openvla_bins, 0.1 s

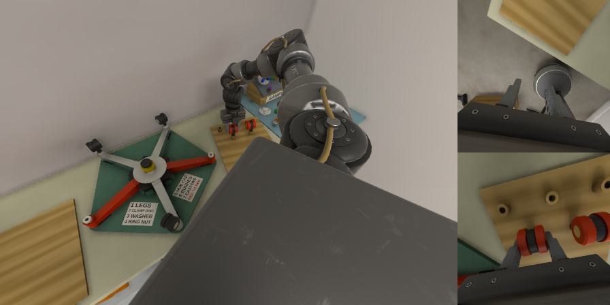R 19 -119 907, 0 62 79, 95 -26 20, 46. L -461 427 308, 0 62 79, 64 -60 48, 51. Base. Head -57 52. Camera 709, 0 -62 -79

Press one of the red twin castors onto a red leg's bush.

128 128 128 128 128 128 77 128 128 128 128 128 128 118 128 128 128 128 128
